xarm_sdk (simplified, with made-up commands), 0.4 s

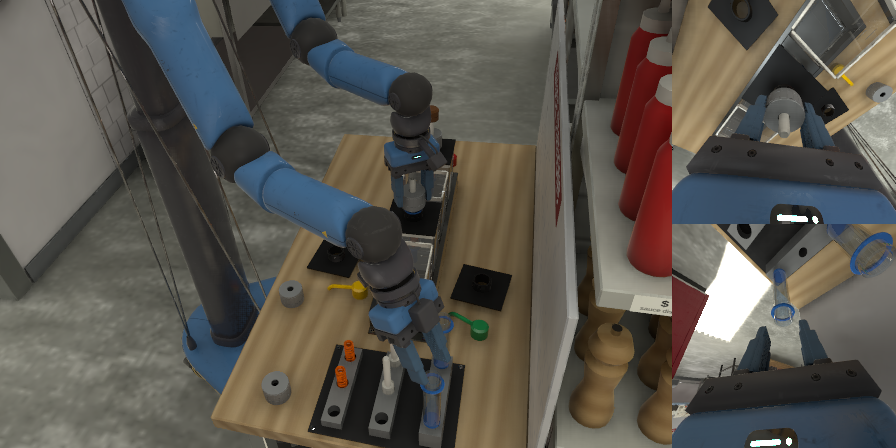R 583 -534 202, 37 -22 -91, 50 86 0, 42. L 493 -143 201, 0 0 -100, -87 -50 0, 49. Base. Camera 656 -1042 920, -26 71 -65, 96 26 -10
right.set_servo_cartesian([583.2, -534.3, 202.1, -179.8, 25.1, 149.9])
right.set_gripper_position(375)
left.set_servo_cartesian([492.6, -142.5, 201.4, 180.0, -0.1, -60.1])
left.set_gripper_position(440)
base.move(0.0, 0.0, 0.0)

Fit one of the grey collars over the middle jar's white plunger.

right.set_servo_cartesian([583.1, -534.2, 202.2, -179.8, 25.1, 149.9])
left.set_servo_cartesian([492.8, -142.3, 186.7, 179.9, 0.1, -78.8])
left.set_gripper_position(320)
base.move(0.1, 0.0, 0.0)
